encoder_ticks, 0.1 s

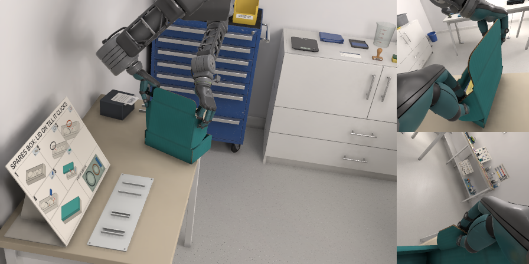R joints -45 11 -60 105 -13 -32 -59, -31 152 164, 32 15 -93, -24 97 8, 0, tips 16 40 124, 24 53 125, 7 52 124, -10 41 58. L joints 47 4 -110 90 81 -84 -75, 137 -11 163, 7 35 -94, 99 6 9, 0, tips 14 -39 124, 21 -52 126, 5 -51 124, -10 -41 58. Torso joints 679. Base. Camera 351 1560 1017, -22 -83 -52, -97 21 9
1535,2173,1362,3243,1904,1688,1373,0,16,40,124,24,53,125,7,52,124,-10,41,58,2586,2091,797,3073,2967,1096,1191,0,14,-39,124,21,-52,126,5,-51,124,-10,-41,58,679,0,0,2048

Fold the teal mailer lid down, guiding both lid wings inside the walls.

1543,2178,1357,3246,1913,1681,1368,0,19,68,110,20,39,119,5,41,118,-10,41,57,2586,2088,796,3067,2970,1093,1184,0,19,-66,111,19,-35,118,5,-40,117,-10,-41,57,679,0,0,2048
